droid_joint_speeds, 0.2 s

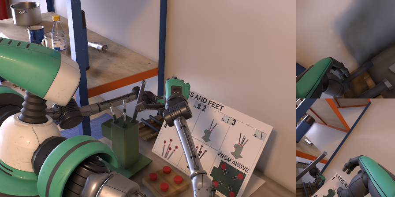R joints 71 78 -37 134 66 -29 33, 531 -124 344, 53 47 -70, 58 41 71, 44, tips 15 17 124, 24 76 125, 6 76 125, -10 40 67, -21 39 60. L joints 78 4 -33 35 25 -39 9, 830 109 35, 27 -6 -96, -95 16 -27, 10, tips 15 -35 125, 23 -60 125, 6 -60 125, -10 -40 61, -21 -40 55. Torso joints 128. Base. Camera -284 -741 897, 66 58 -48, 66 -75 1

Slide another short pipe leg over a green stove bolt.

[0.00, 0.00, 0.00, 0.00, 0.00, 0.00, 0.00, 0.54, 0.000, 0.000, 0.000, 0.000, 0.000, 0.000, 0.000, 0.000, 0.000, 0.000, 0.000, 0.000, 0.000, 0.000, 0.000, 0.03, 0.05, 0.02, 0.20, -0.01, -0.21, 0.04, 1.00, 0.000, 0.000, 0.000, 0.000, 0.000, 0.000, 0.000, 0.000, 0.000, 0.000, 0.000, -0.008, -0.004, 0.005, -0.003, 0.000, 0.000, 0.000, 0.00]
